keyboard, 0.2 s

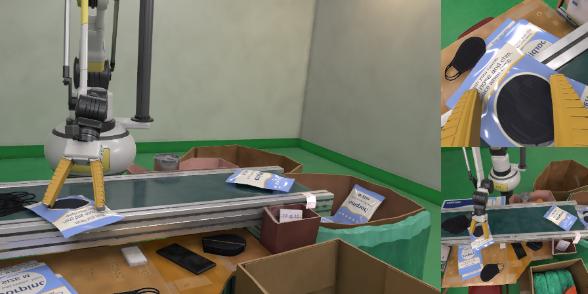R -312 400 947, 2 80 -60, -100 0 -4, 98. Camera 542, 2 23 97, 100 -8 0

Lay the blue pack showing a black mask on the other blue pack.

> x10
